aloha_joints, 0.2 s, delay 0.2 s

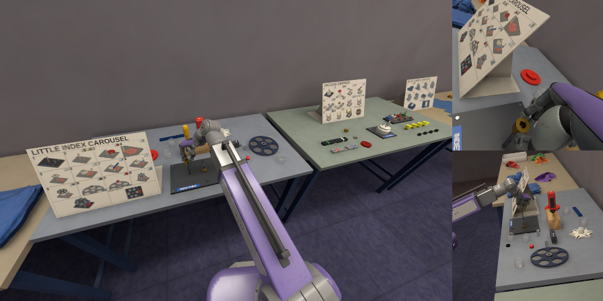R joints -21 106 73 30 -78 -29, 573 317 117, -15 15 -98, 59 81 3, 15, tips 15 29 122, 24 62 123, 7 58 122, -8 29 64, -17 31 57. Torso joints 507. Base. Camera 39 165 644, 74 -6 -67, -8 -100 0
[-0.359, 1.845, 0.073, 0.519, -1.358, -0.502, 0.16, 0.015, 0.029, 0.122, 0.024, 0.062, 0.123, 0.007, 0.058, 0.122, -0.008, 0.029, 0.064, -0.017, 0.031, 0.057, 0.507, 0.000, 0.000, 0.000]

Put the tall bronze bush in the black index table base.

[-0.360, 1.832, 0.071, 0.519, -1.346, -0.508, 0.01, 0.017, 0.041, 0.119, 0.023, 0.054, 0.122, 0.007, 0.055, 0.121, -0.008, 0.028, 0.064, -0.016, 0.031, 0.057, 0.507, 0.000, 0.000, 0.000]
